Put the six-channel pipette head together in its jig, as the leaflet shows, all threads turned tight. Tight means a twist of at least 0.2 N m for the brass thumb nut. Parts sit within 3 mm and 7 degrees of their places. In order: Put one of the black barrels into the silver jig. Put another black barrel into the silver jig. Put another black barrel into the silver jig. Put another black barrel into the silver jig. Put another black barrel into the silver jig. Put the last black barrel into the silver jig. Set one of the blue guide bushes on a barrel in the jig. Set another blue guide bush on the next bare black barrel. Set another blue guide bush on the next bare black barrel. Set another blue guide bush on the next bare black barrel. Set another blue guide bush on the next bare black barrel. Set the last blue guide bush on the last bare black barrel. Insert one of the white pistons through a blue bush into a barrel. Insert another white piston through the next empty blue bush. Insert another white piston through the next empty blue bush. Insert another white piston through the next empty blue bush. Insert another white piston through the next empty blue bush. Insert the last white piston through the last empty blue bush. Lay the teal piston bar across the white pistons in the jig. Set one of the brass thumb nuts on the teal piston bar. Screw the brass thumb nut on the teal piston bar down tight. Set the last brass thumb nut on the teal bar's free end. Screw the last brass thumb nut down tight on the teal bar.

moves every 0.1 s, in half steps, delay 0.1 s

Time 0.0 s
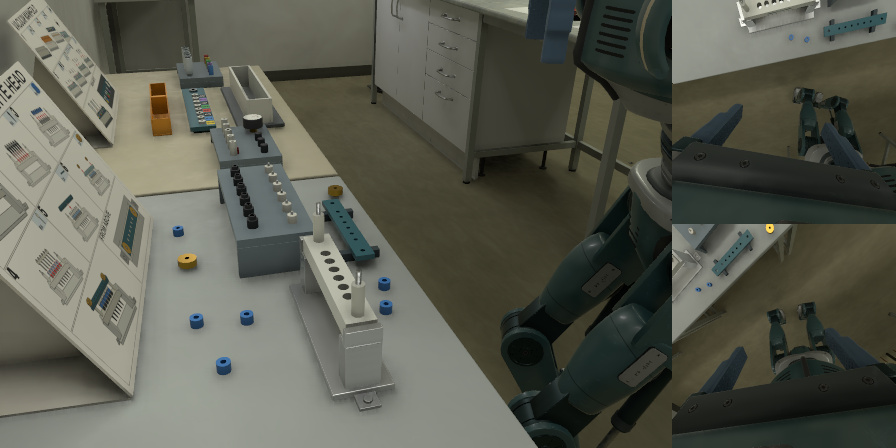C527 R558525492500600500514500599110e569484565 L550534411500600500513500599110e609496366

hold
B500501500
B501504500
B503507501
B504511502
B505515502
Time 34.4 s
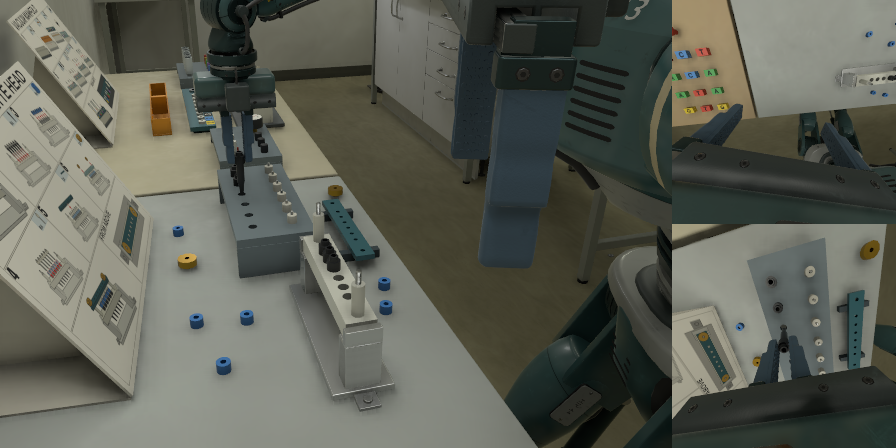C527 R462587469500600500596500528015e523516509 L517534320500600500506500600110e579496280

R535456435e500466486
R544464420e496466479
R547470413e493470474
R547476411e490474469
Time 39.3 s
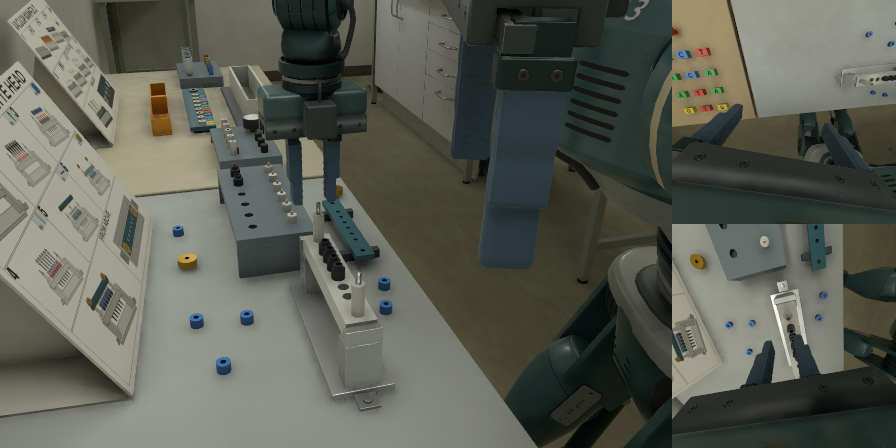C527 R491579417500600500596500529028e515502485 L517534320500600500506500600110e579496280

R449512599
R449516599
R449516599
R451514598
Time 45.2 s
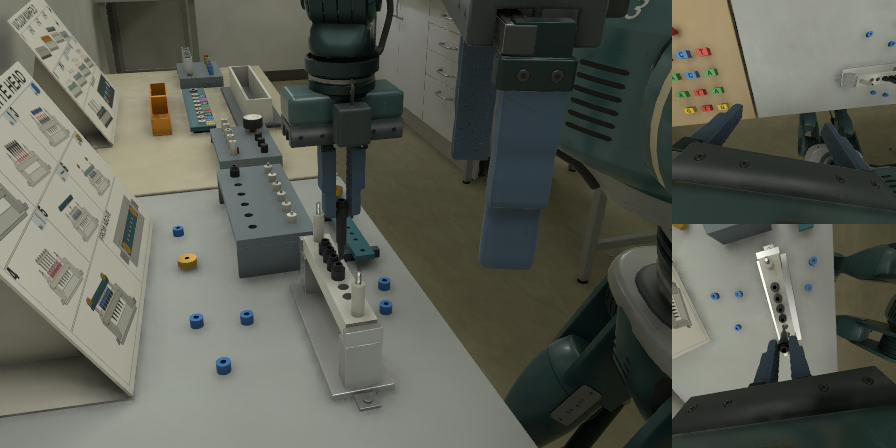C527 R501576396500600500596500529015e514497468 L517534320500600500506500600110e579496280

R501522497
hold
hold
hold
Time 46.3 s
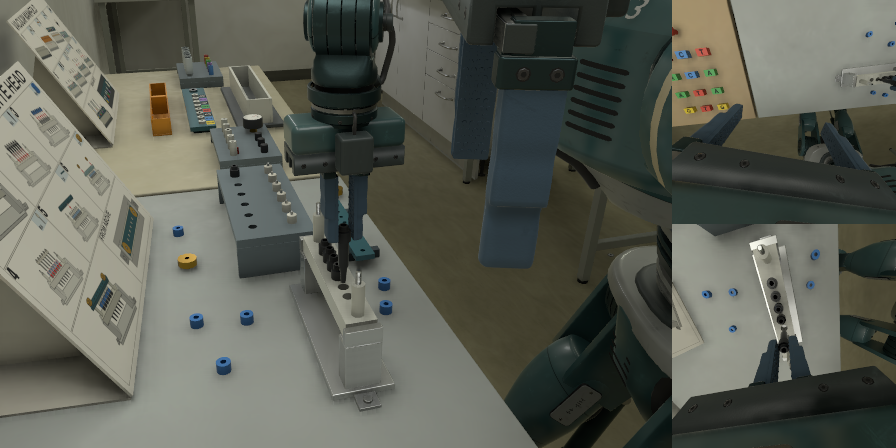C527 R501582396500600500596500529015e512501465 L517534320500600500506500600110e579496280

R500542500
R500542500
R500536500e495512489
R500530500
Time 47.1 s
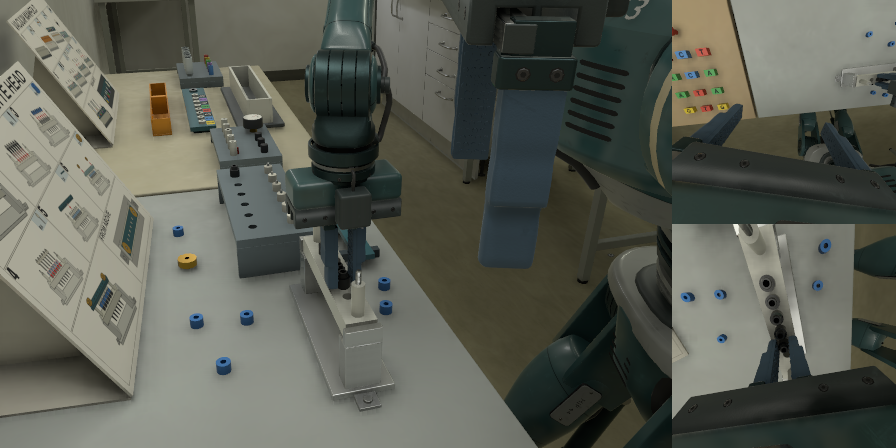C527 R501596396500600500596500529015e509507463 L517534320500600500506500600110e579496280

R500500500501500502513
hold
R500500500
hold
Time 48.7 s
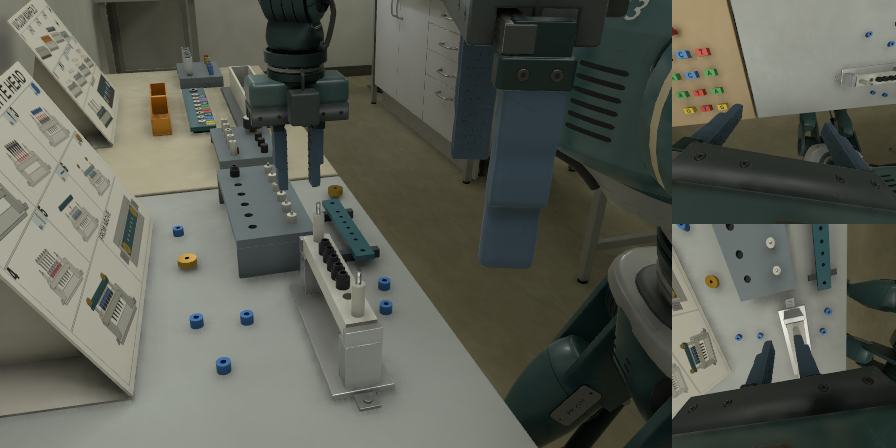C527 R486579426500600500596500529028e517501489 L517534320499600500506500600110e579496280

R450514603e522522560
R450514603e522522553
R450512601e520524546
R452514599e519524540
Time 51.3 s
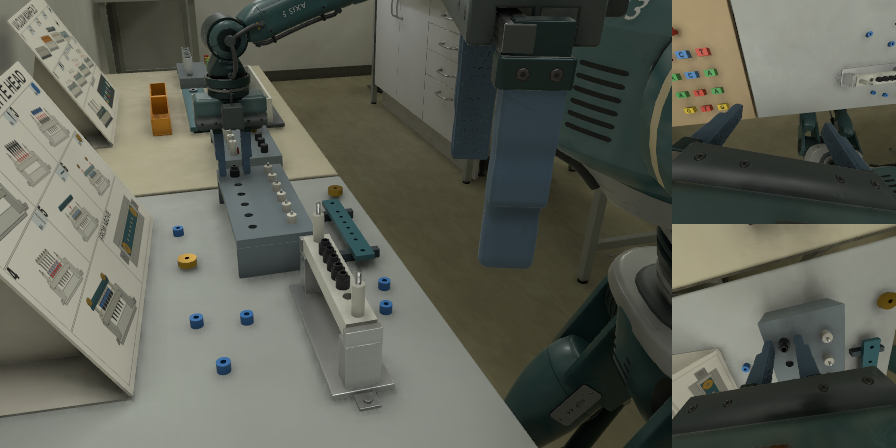C527 R456602488500600500596500528028e523523512 L517534320500600500506500600110e579496280

hold
hold
R500500500500500500472
hold
hold
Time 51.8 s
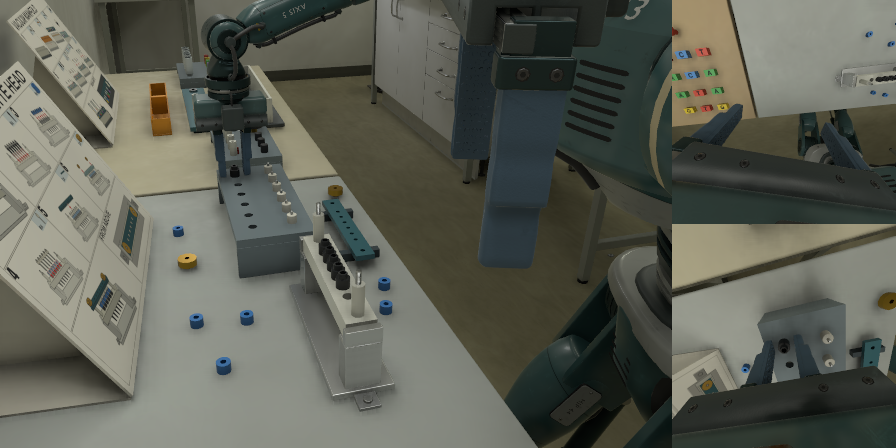C527 R456602488500600500596500528025e523523512 L517534320500600500506500600110e579496280

hold
R500496500
R500482500
R500464500
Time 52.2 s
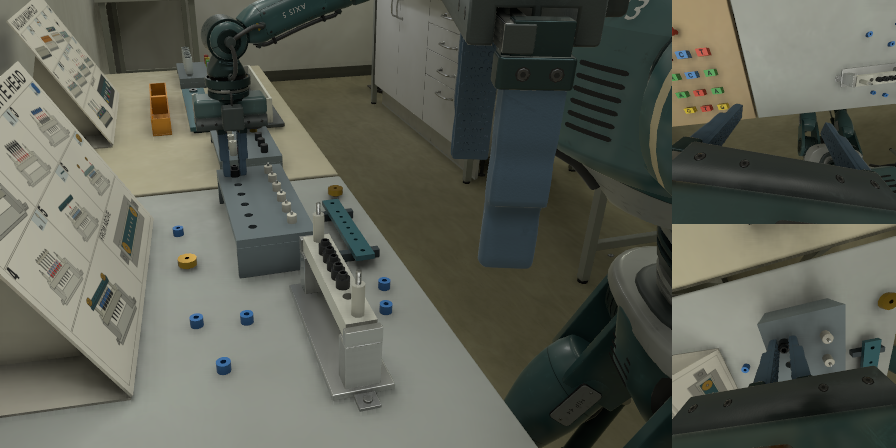C527 R456602488500600500596500528015e523523512 L517534320500600500506500600110e579496280

R502442499
R502426496
R508428483e511458498
R516442466e510462496
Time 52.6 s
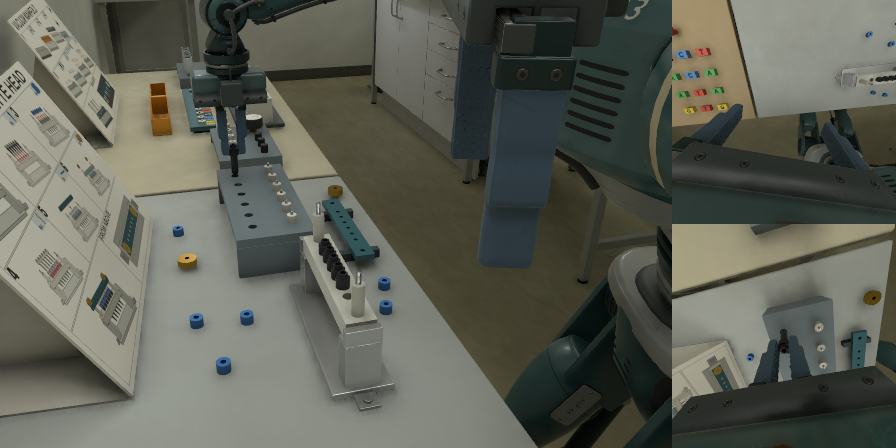C527 R456591488500600500596500528015e525518513 L517534320500600500506500600110e579496280

R526458441
R538468421
R543472408
R545476403
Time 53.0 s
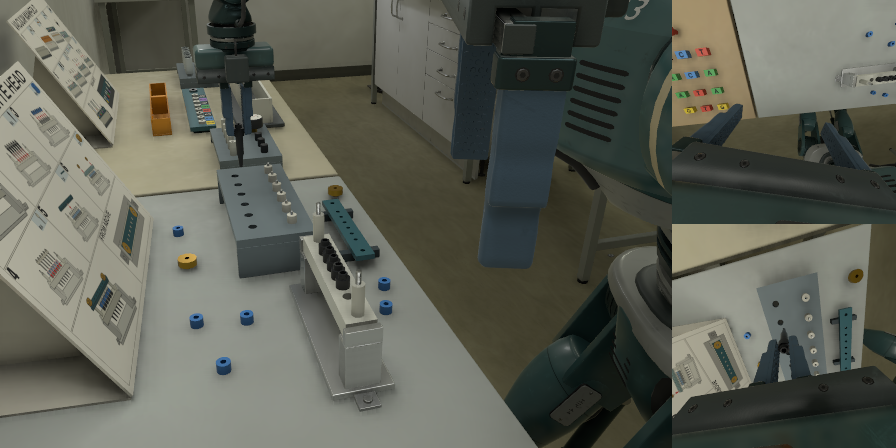C527 R461581477500600500596500528015e527511512 L517534320500600500506500600110e579496280

R545480403e490472473
R546484402e488470467
R548484401
R547482399
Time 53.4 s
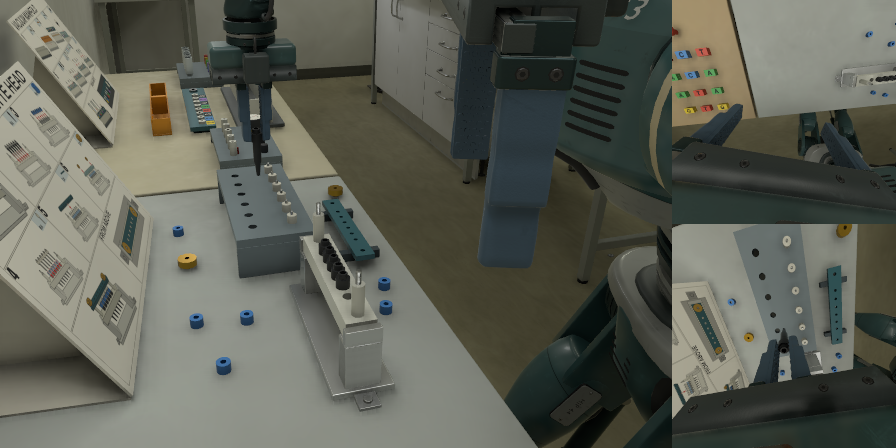C527 R471576456500600500596500528015e525505506 L517534320500600500506500600110e579496280

R547482399
R549484398
R547484399e481474441
R547482399e483472433
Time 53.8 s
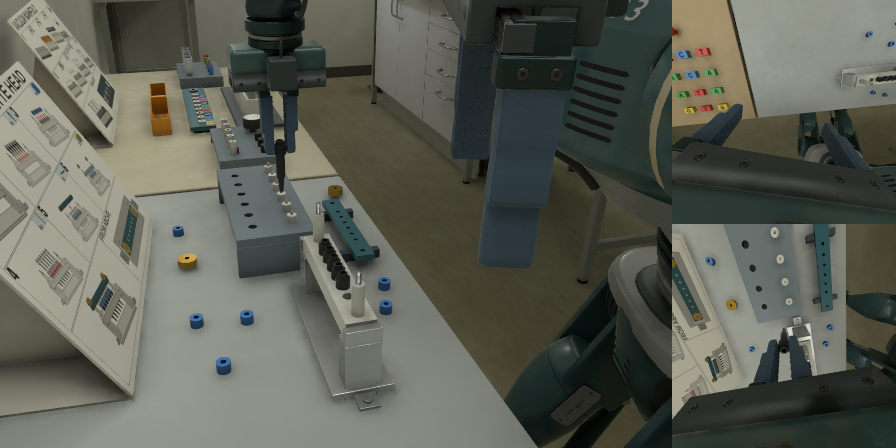C527 R482572434500600500596500528015e521501496 L517534320500600500506500600110e579496280

R546484402e484476430
R548488401e486482426
R546492402e487486423
R544500405e488492422
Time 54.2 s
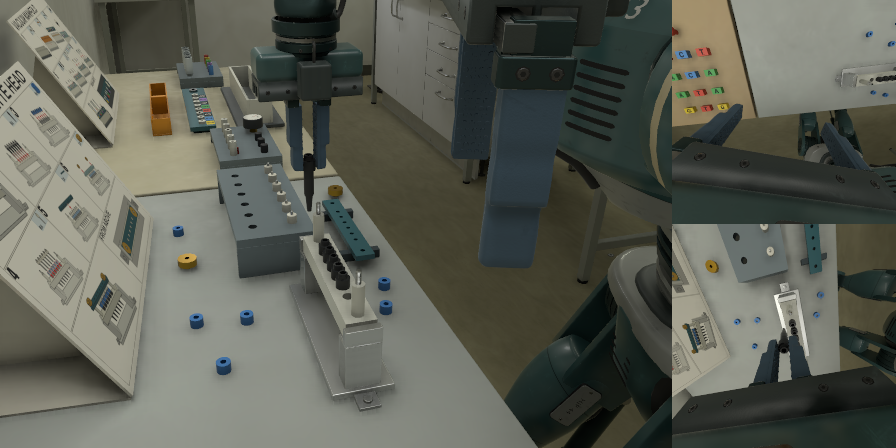C527 R492569412500600500596500528015e518495481 L517534320500600500506500600110e579496280

R541516412e489500424
R535532425e490508428
R522544453
R509548480
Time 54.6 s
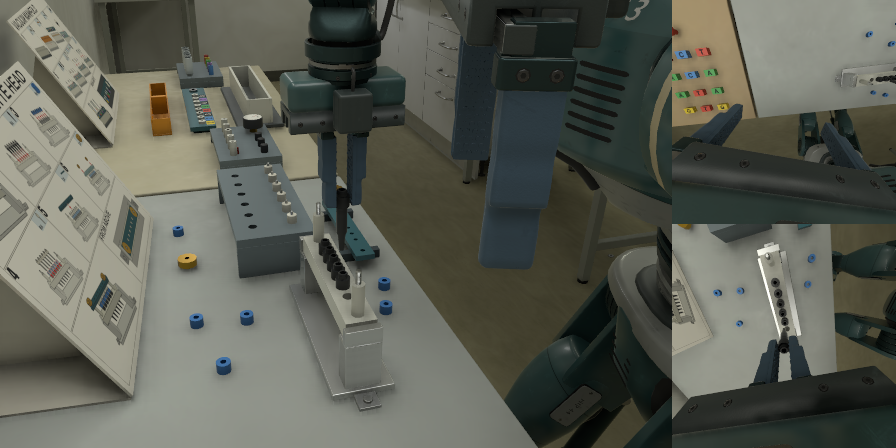C527 R501572394500600500596500528015e515495464 L517534320500600500506500600110e579496280

R502536496
R500518500
R500506500
hold
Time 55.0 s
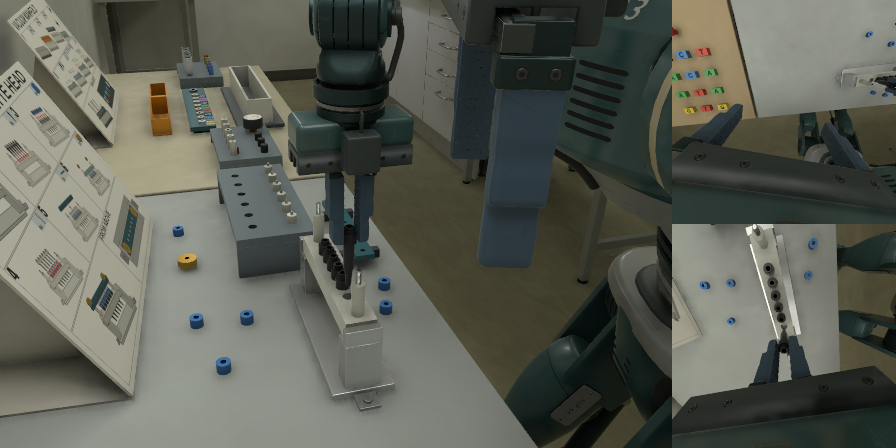C527 R502580391500600500596500528015e513498461 L517534320500600500506500600110e579496280

hold
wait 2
R500512500
R500524500
R501534502
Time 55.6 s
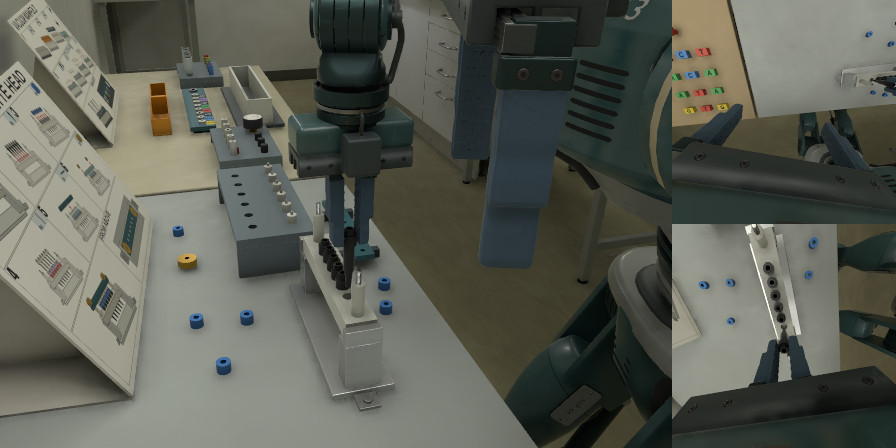C527 R502581391500600500596500528015e513498460 L517534320499600500506500600110e579496280

R499538503
R500542500
R500542500
R500536500
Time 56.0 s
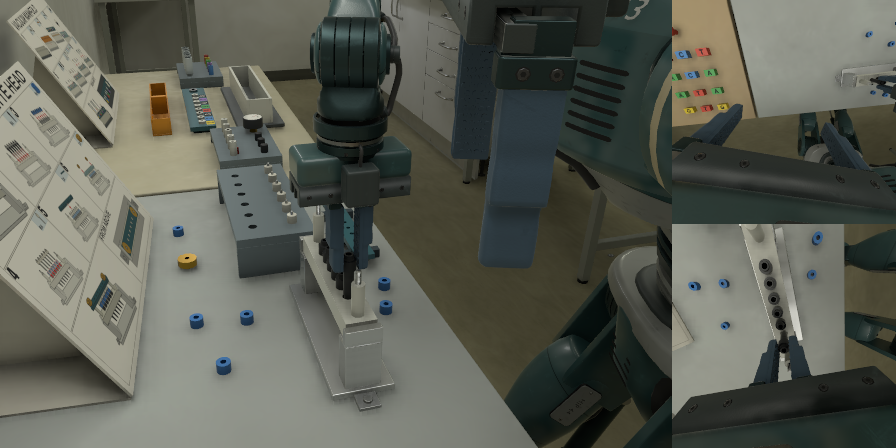C527 R503589391500600500596500528015e511502459 L517534320500600500506500600110e579496280

R500530500
R500520500
R498512501
R500506500
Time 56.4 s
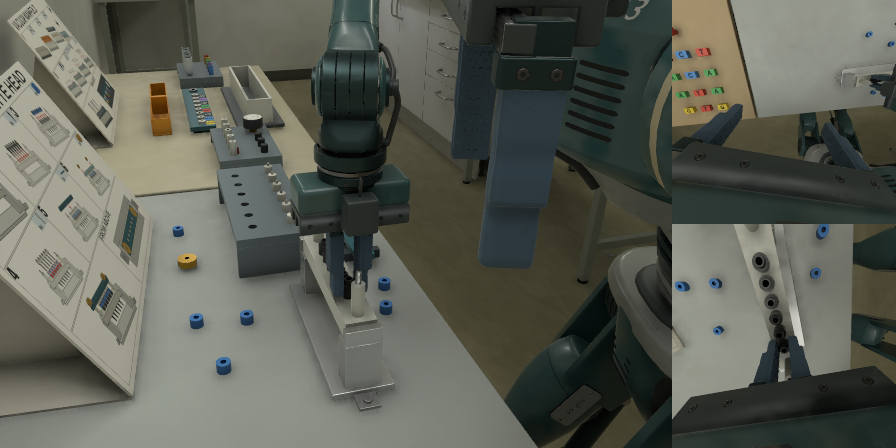C527 R503595391500600500596500528015e510505458 L517534320500600500506500600110e579496280

hold
hold
R500500500500500500513
hold
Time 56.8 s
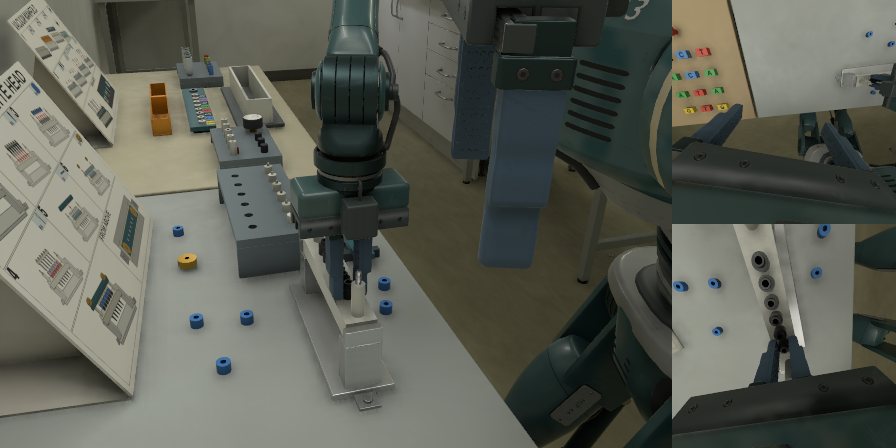C527 R502596391500600500596500528015e510506458 L517534320500600500506500600110e579496280

hold
hold
R500492500
R500478500
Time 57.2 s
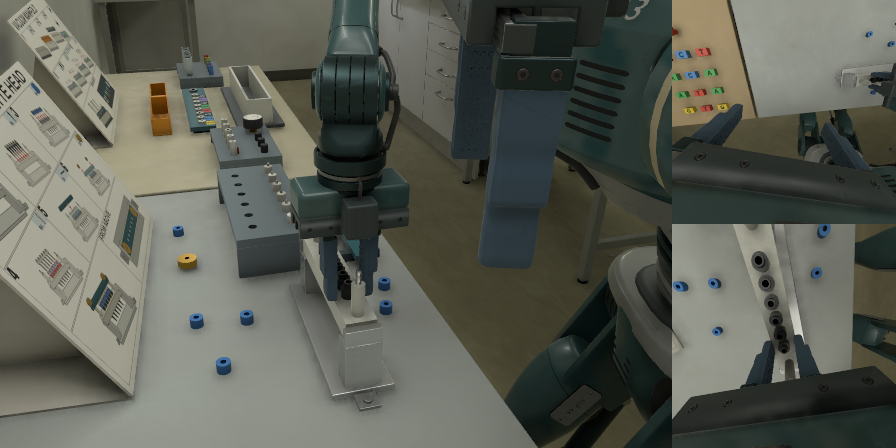C527 R503596391500600500596500528028e510506458 L517534320500600500506500600110e579496280

R504464510503494501500
R511452521507484503500
R518458536509476504500
R522478545511472502500e515468524
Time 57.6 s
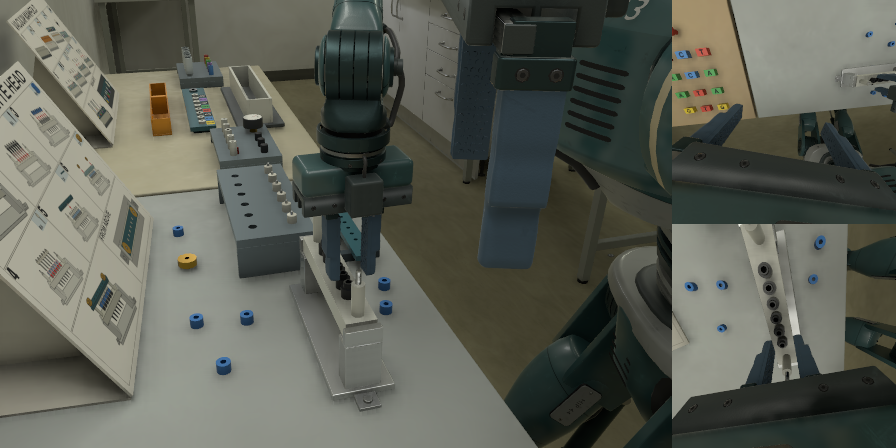C527 R503589393499600502594500533028e511502460 L517534320500600500506500600110e579496280

R523500552512468504500
R523512552512466507500
R523526552512468507500
R522542550512468507500
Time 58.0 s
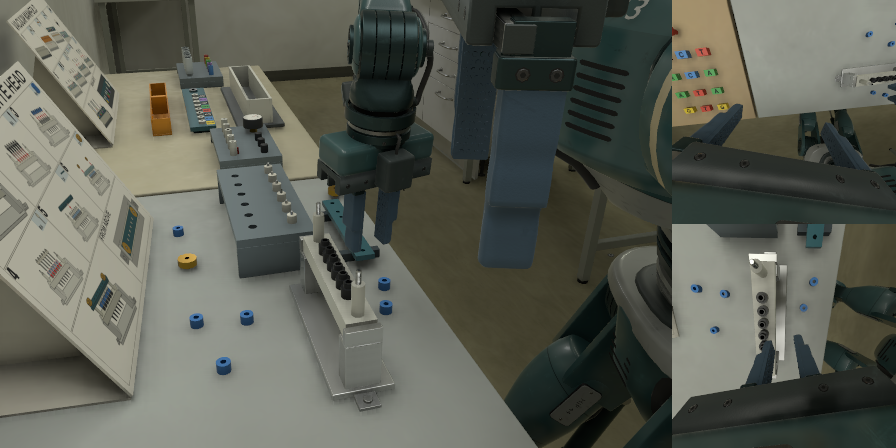C527 R508587404494599509584500554028e514497465 L517534320500600500506500600110e579496280

R519560545510472508500
R516576532507478507500
R510576520505486504500
R505566511
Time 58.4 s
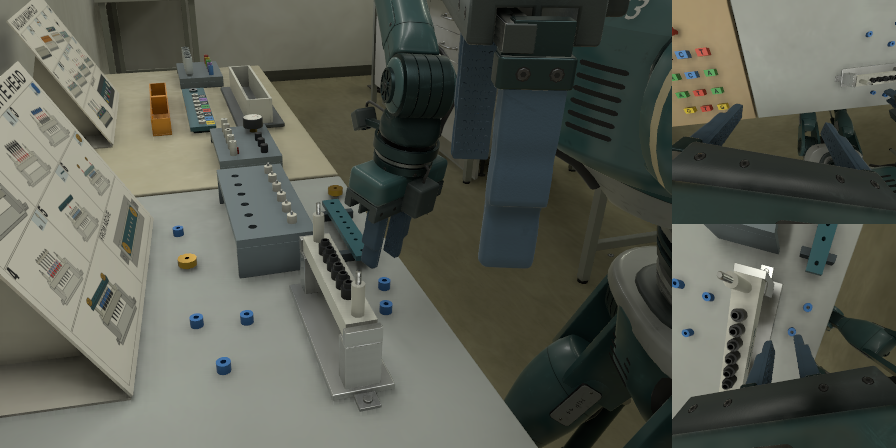C527 R513600413486598514571500570028e513499464 L517534320500600500506500600110e579496280

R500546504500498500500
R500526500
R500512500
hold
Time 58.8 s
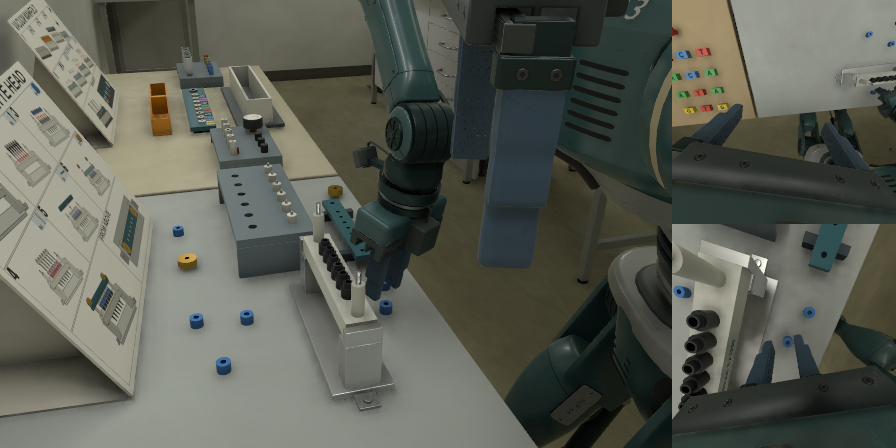C527 R513610414485598514569500573028e510505461 L517534320500600500506500600110e579496280

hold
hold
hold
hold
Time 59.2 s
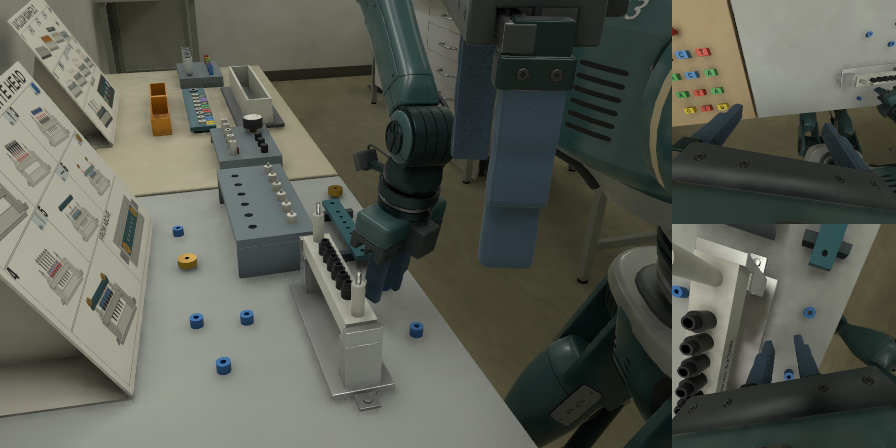C527 R513611414485598514569500573028e510506461 L517534320500600500506500600110e579496280

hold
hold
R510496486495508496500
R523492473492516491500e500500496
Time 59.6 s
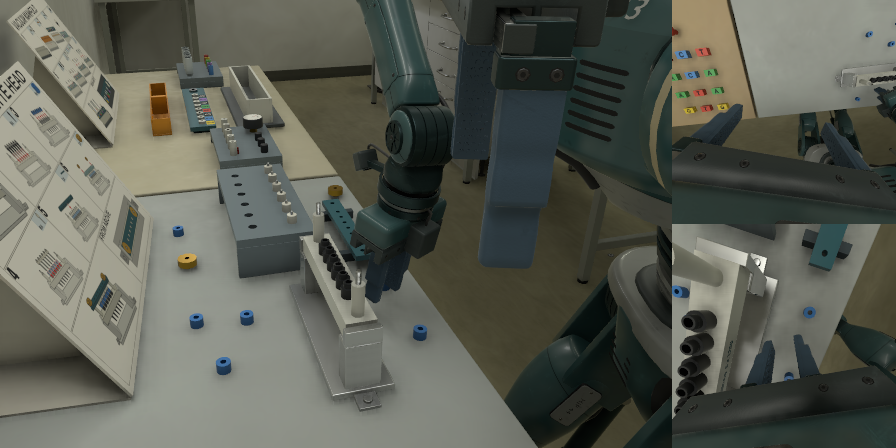C527 R513611414485598514569500573028e510506461 L517534320500600500506500600110e579496280

R535490461487524487500
R539490454482528487500
R536500456482526487500
R530510465486520490500
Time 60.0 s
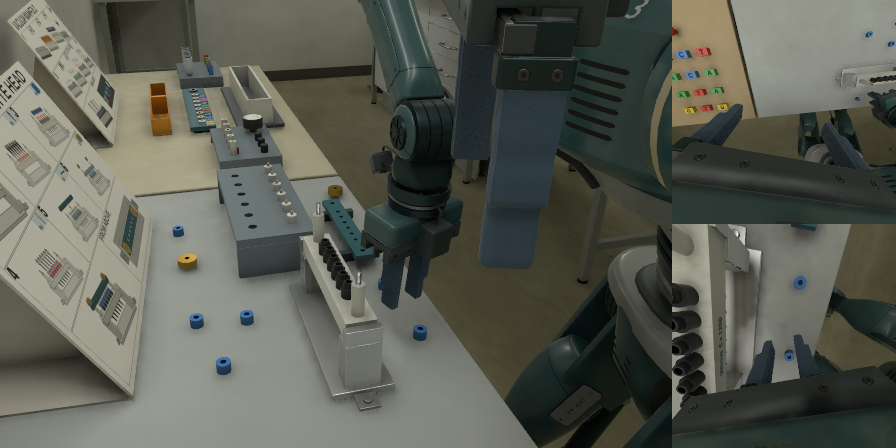C527 R520609407495600506579500561028e509507460 L517534320500600500506500600110e579496280

R518514479491512494500
R505510492
R500506500
hold
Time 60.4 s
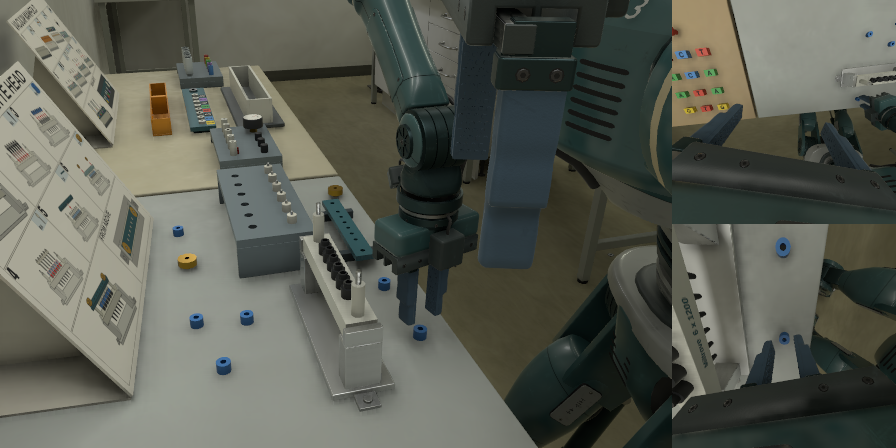C527 R524611402500600500585500552028e508510460 L517534320500600500506500600110e579496280

hold
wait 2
R502508499
R502516496
R502522496
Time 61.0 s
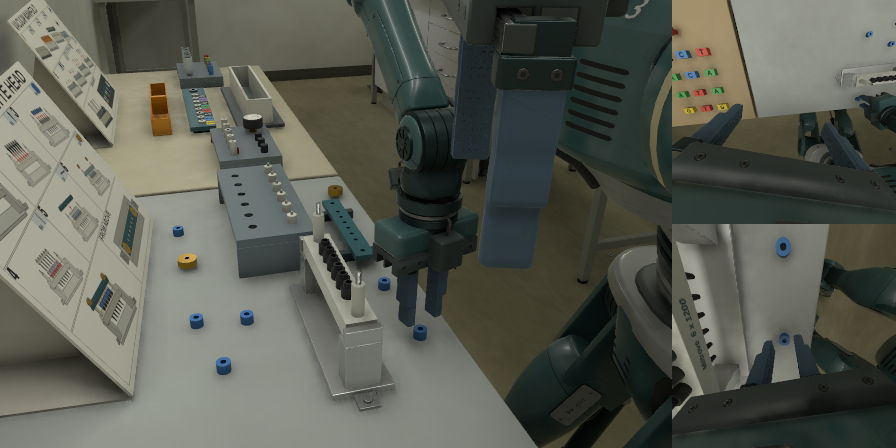C527 R524612402500600500585500553028e508511459 L517534320500600500506500600110e579496280

R502524499
R500520500
R500512500
R500506500
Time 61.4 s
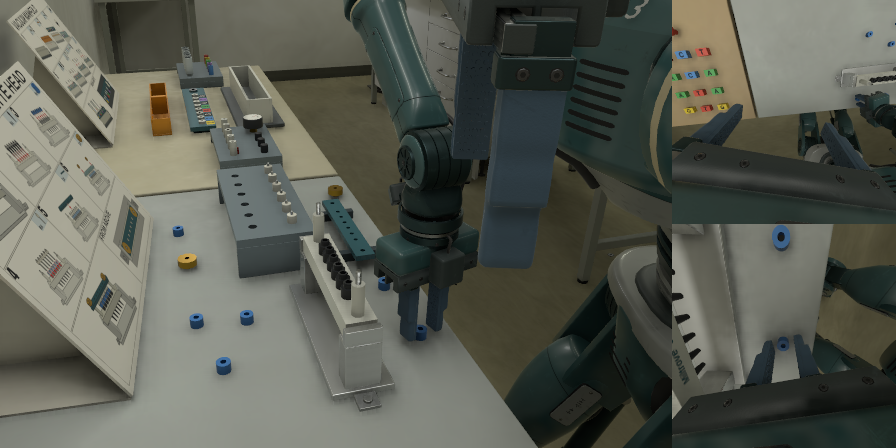C527 R524616401500600500585500552028e507514457 L517534320500600500506500600110e579496280

hold
hold
hold
R500500500500500500472
hold
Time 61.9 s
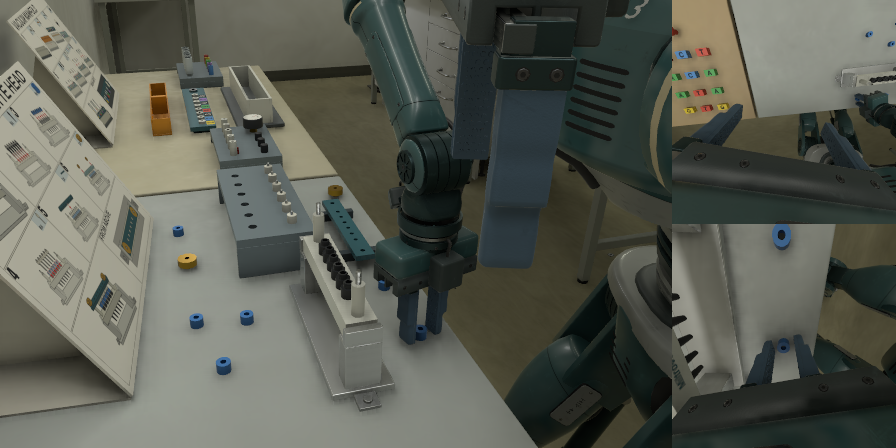C527 R524617401500600500585500553028e507514457 L517534320500600500506500600110e579496280

hold
hold
hold
hold
R500492500
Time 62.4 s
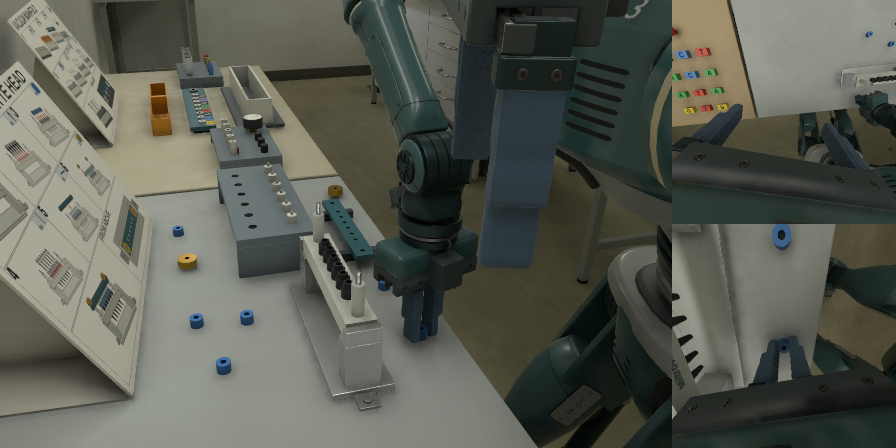C527 R524617401500600500585500553015e507514457 L517534320500600500506500600110e579496280

R500478500
R497458502
R492436503500502500500
R483422506500506500500e518450536
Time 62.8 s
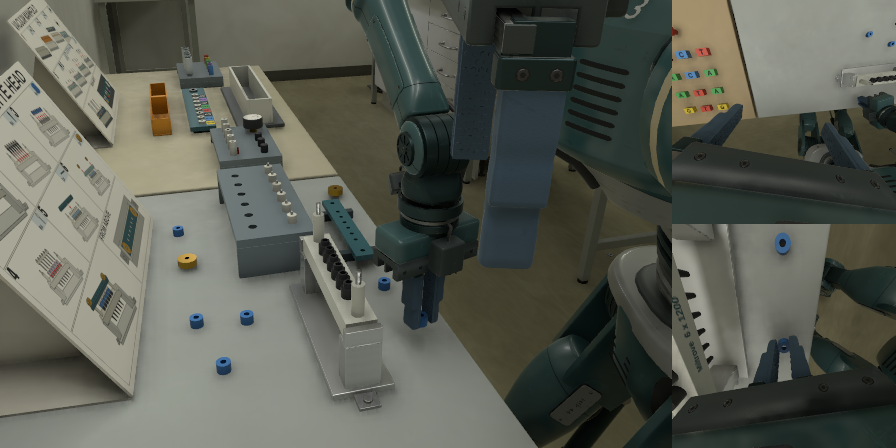C527 R524611402500600500585500552015e508511459 L517534320500600500506500600110e579496280

R471420514500508500500
R456426521502510499500
R441434526502514499500
R429444531500518500500
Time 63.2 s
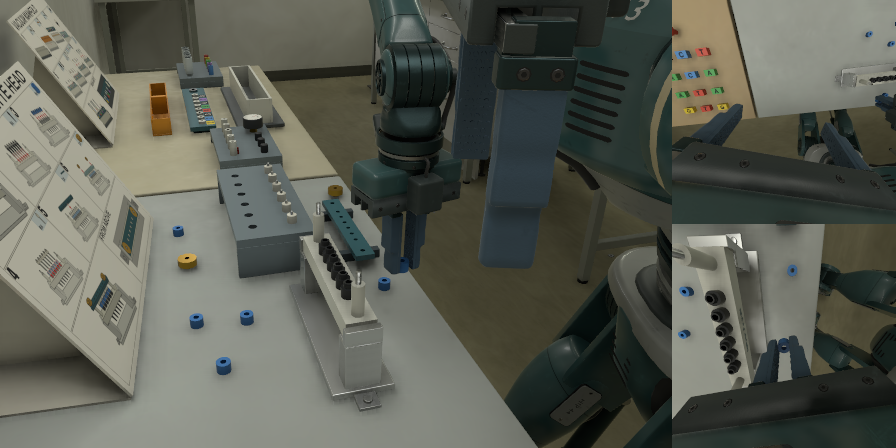C527 R516594405500600500589500546015e512502469 L517534320499600500506500600110e579496280

R422452533500522500500
R426464533500520500500
R434476530500516500500e507498526
R452494521500512500500
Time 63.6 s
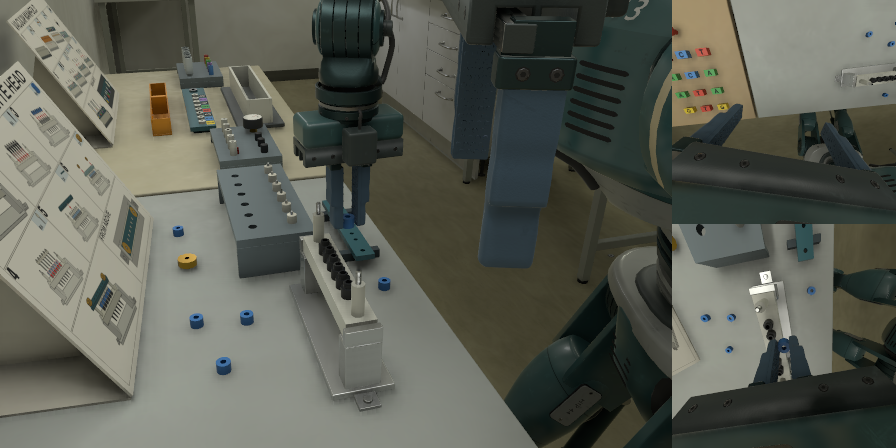C527 R500585412500600500594500533015e514500479 L517534320500600500506500600110e579496280

R476514511
R490524504501502502500
R497518499
R500510500
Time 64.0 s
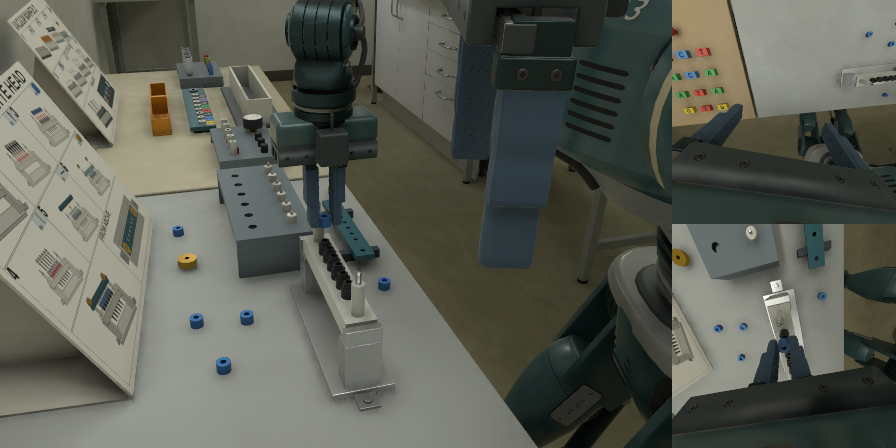C527 R495587414500600500596500529015e514502481 L517534320500600500506500600110e579496280

hold
hold
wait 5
R502508499
R502516499
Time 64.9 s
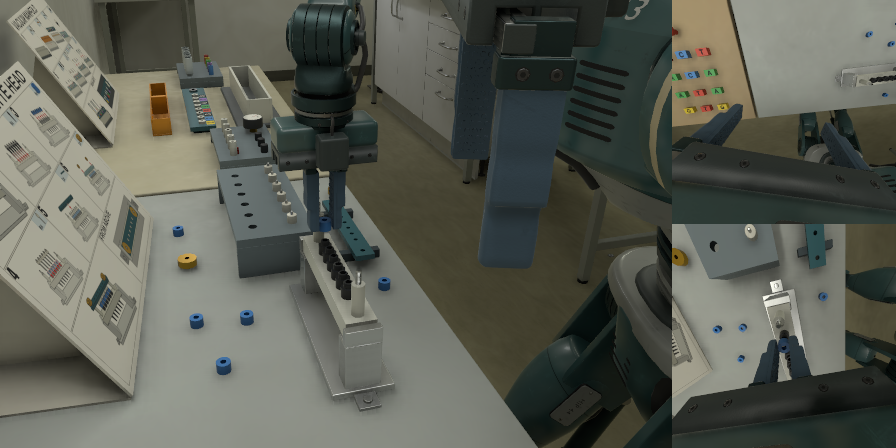C527 R495588414500600500596500529015e514502480 L517534320500600500506500600110e579496280

R502516499
R500510500
R500506500
R500506500
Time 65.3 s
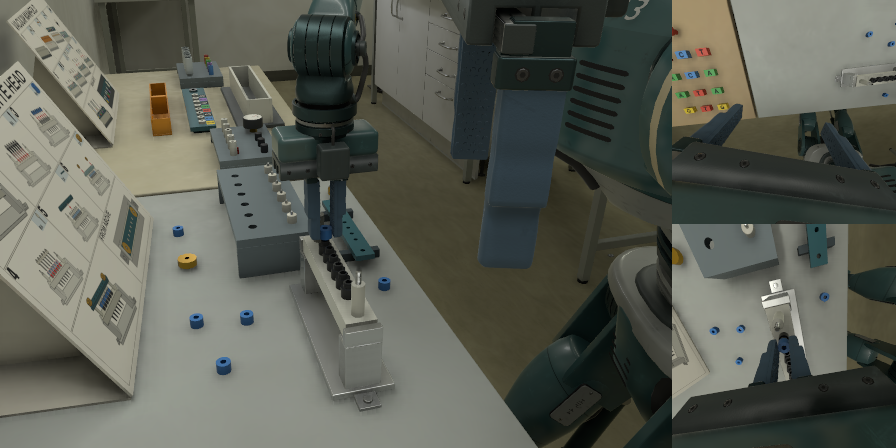C527 R496591414500600500596500529015e513504480 L517534320500600500506500600110e579496280

R499506498
R499504498
R500504500
R500506500
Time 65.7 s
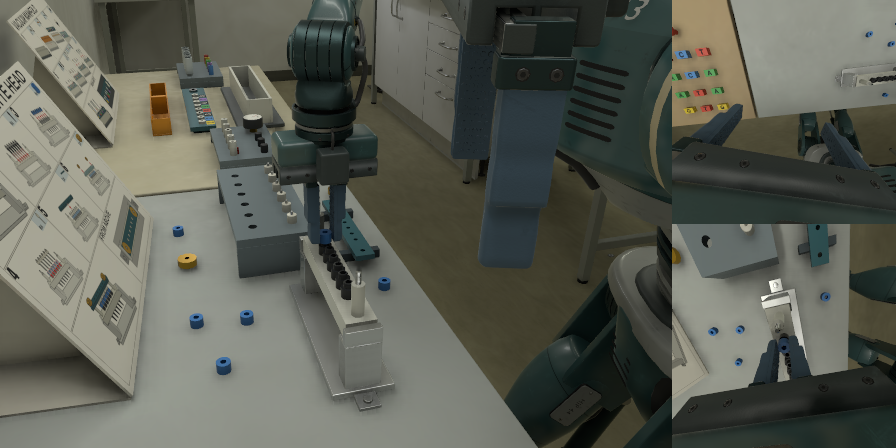C527 R496592414500600500596500529015e513504480 L517534320500600500506500600110e579496280

R500506500
R500504500
hold
R500502500
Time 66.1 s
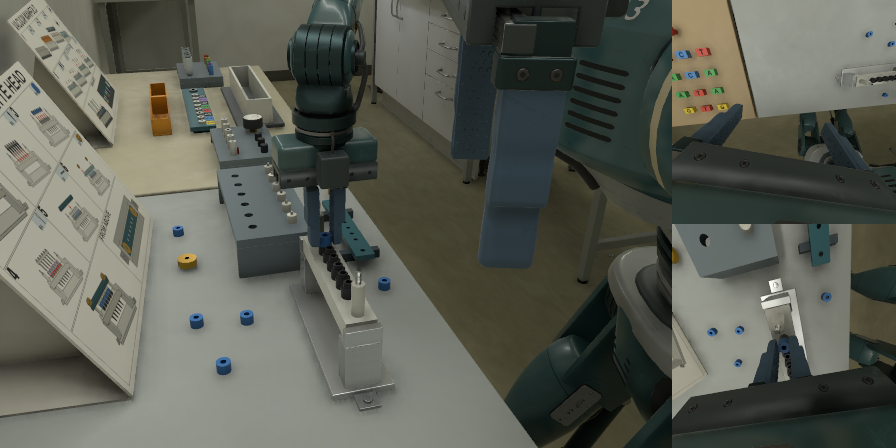C527 R496593414500600500596500529015e512505479 L517534320500600500506500600110e579496280

hold
hold
R500500500500500500512
hold
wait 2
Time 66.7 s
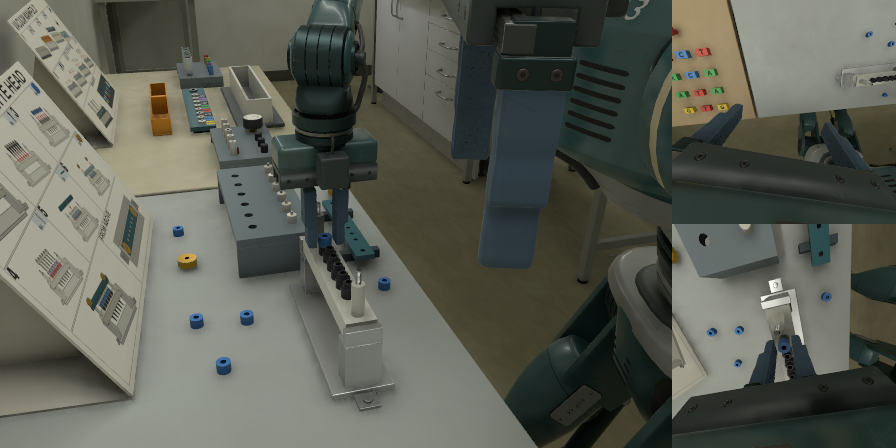C527 R496593414500600500596500529027e512505479 L517534320500600500506500600110e579496280

R500492500
R500478500
R492462498
R475454495
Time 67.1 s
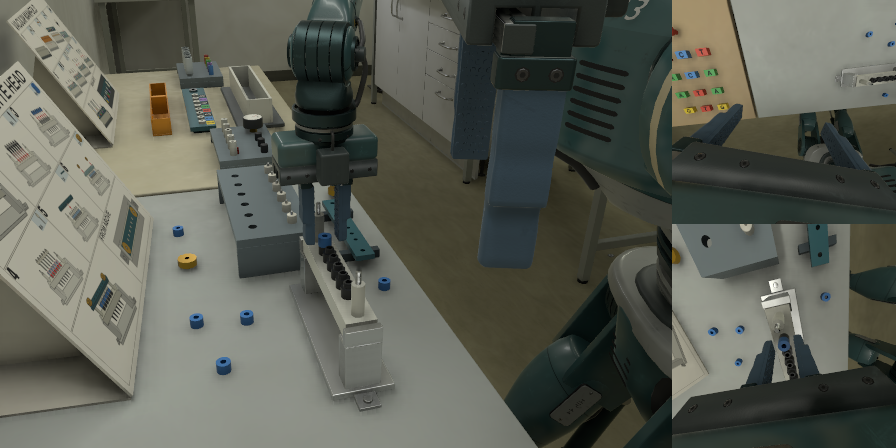C527 R496591414500600500596500529027e513504480 L517534320500600500506500600110e579496280

R450468489
R426498481e485518469
R416530480e476536458
R423556483500502500500e473552458
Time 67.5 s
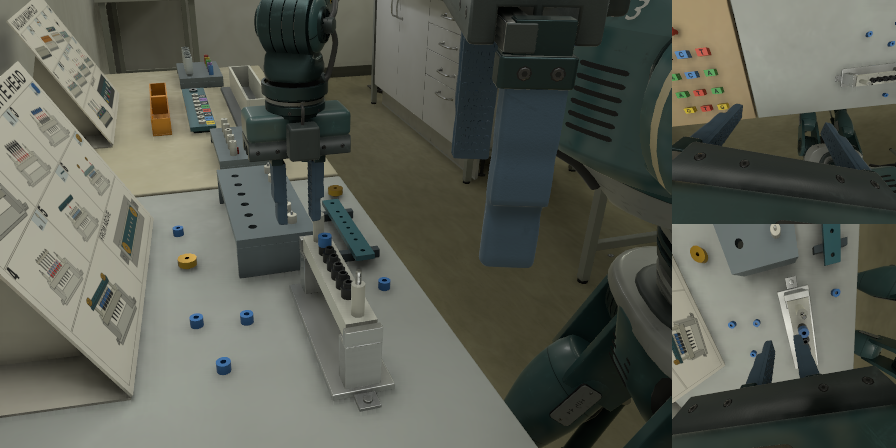C527 R486585411500600500596500529027e512504477 L517534320499600500506500600110e579496280

R439574487e475558461
R457584489e481560470
R472582494e486554478
R486572497e491542482
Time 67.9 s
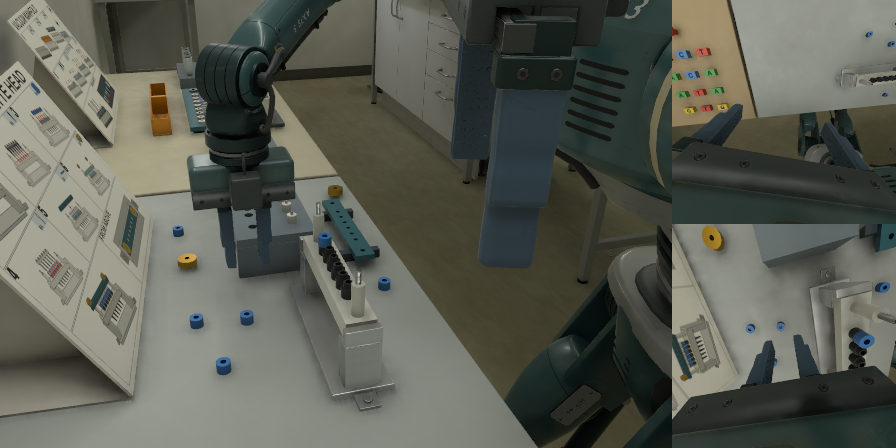C527 R472599408500600500596499528027e507516469 L517534320500600500506500600110e579496280

R496550500
R500528500
R500512500
hold
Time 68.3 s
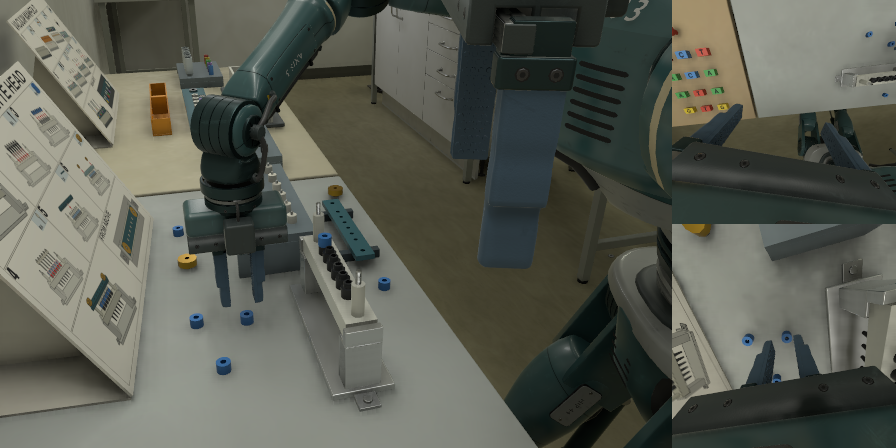C527 R470611408500600500596500528027e505523466 L517534320499600500506500600110e579496280

hold
hold
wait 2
R504508500
R507514500
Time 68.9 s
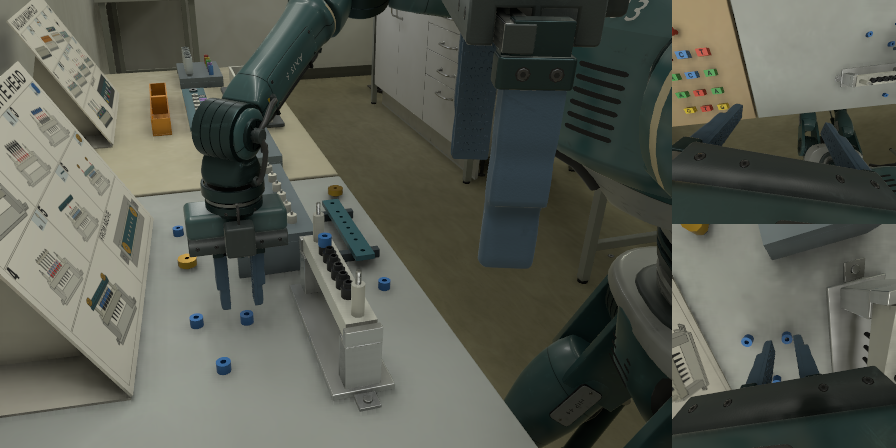C527 R470611408500600500596500528027e505523466 L517534320500600500506500600110e579496280

R506522498
R502526499
R502522499
R500512500
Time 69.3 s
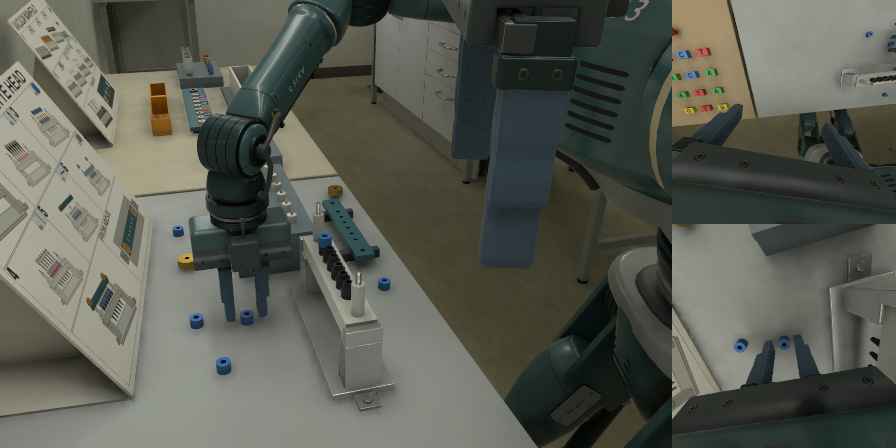C527 R472616408500600500596500528027e505526465 L517534320500600500506500600110e579496280

R500506500
hold
hold
hold
R500500500500500500472
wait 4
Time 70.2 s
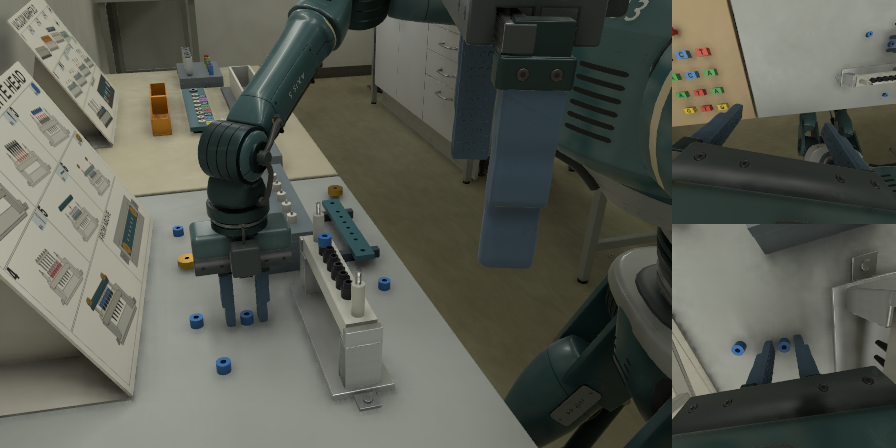C527 R472617408500600500596500528027e505527465 L517534320500600500506500600110e579496280

hold
hold
hold
R500490500
